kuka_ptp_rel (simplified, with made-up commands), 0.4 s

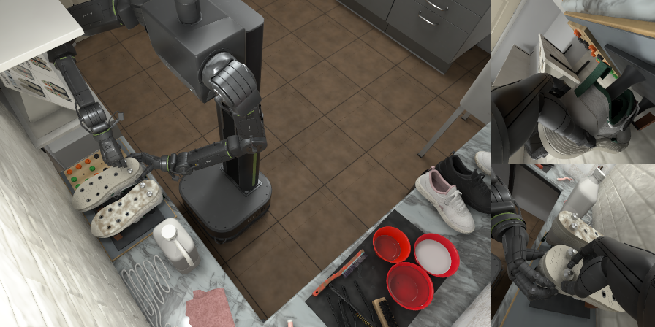R joints 80 38 -119 111 63 -25 13, 395 -43 185, -6 0 -100, 30 96 -2, 14, tips 12 20 104, 16 55 105, 5 38 59, -9 35 52, -18 34 47. L joints -16 5 -32 83 -16 27 -83, 390 -30 125, 100 -4 7, 4 100 0, 66, tips 13 7 104, 18 -69 106, 4 -73 106, -10 -75 103, -23 -71 92. Torso joints 861. Base. Camera 463 710 1271, -32 -37 -87, -76 65 0

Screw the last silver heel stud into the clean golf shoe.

R: GRIP(0.0)
R: SET_thumb({thumb_x 0.4, thumb_y 12.0, thumb_z -0.5})
R: SET_index({index_x 0.9, index_y -12.3, index_z -2.0})
L: GRIP(50.7)
